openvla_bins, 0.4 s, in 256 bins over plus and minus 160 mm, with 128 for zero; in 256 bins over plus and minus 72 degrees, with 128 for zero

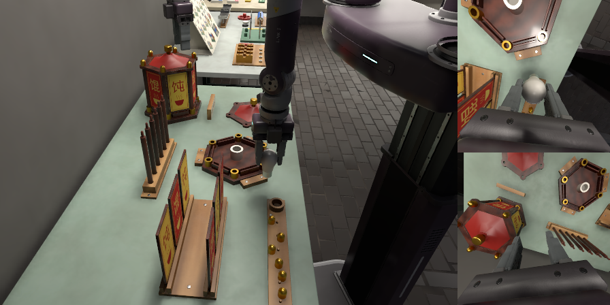R -144 -339 1020, -2 81 59, 43 54 -72, 49. L 104 16 853, -1 81 59, 100 -1 3, 44. Base. Camera 646, 1 -81 -59

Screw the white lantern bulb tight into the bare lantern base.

128 128 128 128 128 128 133 98 89 179 128 128 128 112 128 128 128
